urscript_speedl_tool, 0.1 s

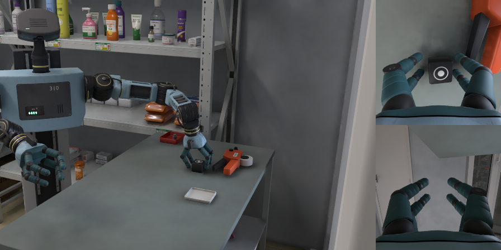R -352 442 989, 76 34 -56, 59 0 80, 33, tips 18 -25 131, 19 25 131, -19 25 131, -19 -25 131. L 58 589 1453, 21 97 14, 91 -14 -40, 58, tips 19 38 131, 19 -37 131, -19 -38 131, -19 37 131. Base. Camera 1436, 1 29 96, 100 -2 0

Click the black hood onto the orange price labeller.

speedl(in_tool([0.000, 0.000, 0.000, 0.00, 0.00, 0.00]), a=5) # right
rq_move(179) # right
set_thumb([0.000, 0.000, 0.000]) # right
set_index([0.000, 0.000, 0.000]) # right
set_middle([0.000, 0.000, 0.000]) # right
set_ring([0.000, 0.000, 0.000]) # right
speedl(in_tool([-0.007, 0.002, -0.001, 0.00, 0.00, 0.02]), a=5) # left
rq_move(121) # left
set_thumb([0.000, 0.000, 0.000]) # left
set_index([0.000, 0.000, 0.000]) # left
set_middle([0.000, 0.000, 0.000]) # left
set_ring([0.000, 0.000, 0.000]) # left
set_base([0.000, 0.000, 0.00])
